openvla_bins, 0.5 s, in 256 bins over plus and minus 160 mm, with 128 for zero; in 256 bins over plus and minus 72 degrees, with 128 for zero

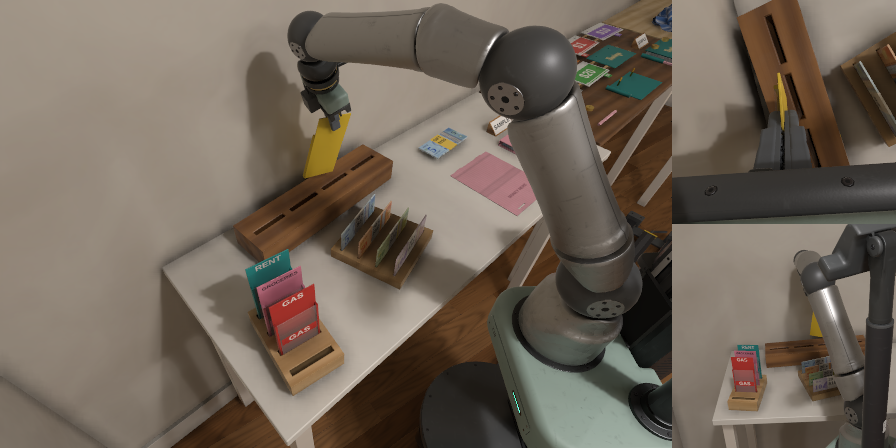R -5 -218 867, 17 42 89, 51 74 -44, 1. Base. Camera 726, -1 -69 -73

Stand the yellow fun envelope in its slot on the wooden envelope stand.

131 118 141 123 130 98 0 128 128 128
